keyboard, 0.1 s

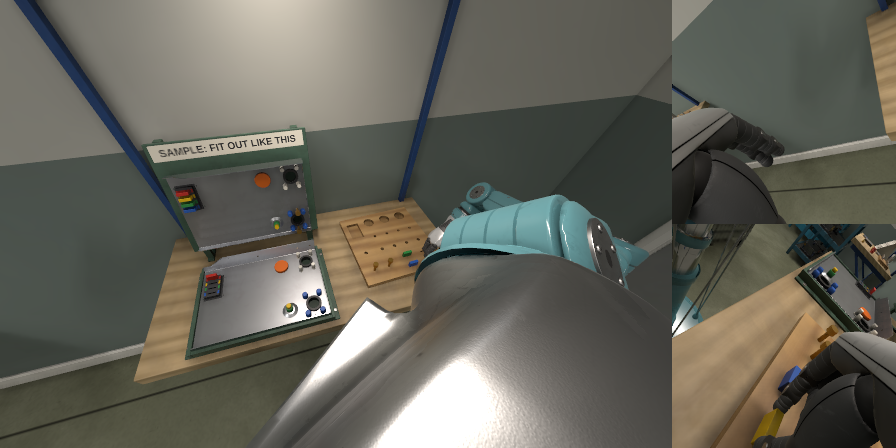R 311 587 427, 0 100 0, -95 0 -32, 12, tips 15 28 124, 15 66 125, 6 43 71. L -447 378 -99, 0 100 0, 76 0 -65, 96, tips 15 12 123, 21 -106 124, 4 -106 125. Base. Head -50 46. Camera 633, 0 72 69, 100 0 0

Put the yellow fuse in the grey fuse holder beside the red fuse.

R> a2 r15 x12
